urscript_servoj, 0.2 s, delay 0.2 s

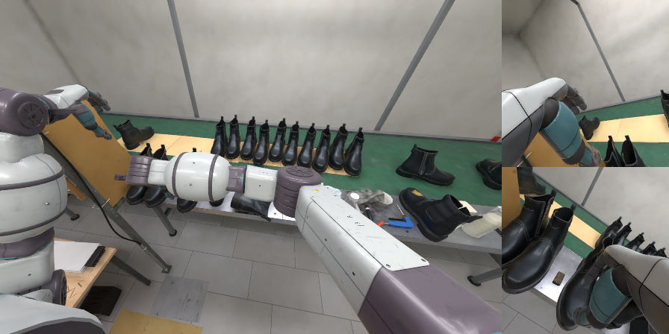R joints 77 -13 -89 82 29 -92 90, 559 405 134, 2 2 -100, 100 5 2, 37, tips 22 18 153, 22 97 154, 8 54 93. L joints 24 41 29 132 26 -90 27, 558 550 446, 51 14 -85, -74 -43 -52, 86, tips 21 -4 153, 30 -111 154, 6 -111 154. Torso joints 557. Base. Head 8 42. Camera 127 11 694, 74 10 -67, 14 -99 0
servoj([1.3409, -0.2259, -1.5474, 1.4290, 0.5022, -1.6090, 1.5667]) # right
rq_move(175) # right
set_thumb([0.022, 0.018, 0.153]) # right
set_index([0.022, 0.097, 0.154]) # right
set_middle([0.008, 0.054, 0.093]) # right
servoj([0.4183, 0.7196, 0.5062, 2.3087, 0.4617, -1.5787, 0.4662]) # left
rq_move(70) # left
set_thumb([0.021, -0.004, 0.153]) # left
set_index([0.030, -0.111, 0.154]) # left
set_middle([0.006, -0.111, 0.154]) # left
set_torso([0.557])
set_base([0.000, 0.000, 0.0000])
set_head([0.1387, 0.7314])

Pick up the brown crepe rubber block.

servoj([1.3172, -0.3146, -1.5529, 1.1643, 0.4932, -1.3694, 1.4707]) # right
set_index([0.021, 0.097, 0.154]) # right
servoj([0.4150, 0.7183, 0.5071, 2.3107, 0.4610, -1.5787, 0.4658]) # left
rq_move(71) # left
set_thumb([0.022, -0.005, 0.153]) # left
set_base([0.000, 0.000, 0.0001])
set_head([0.1403, 0.7312])
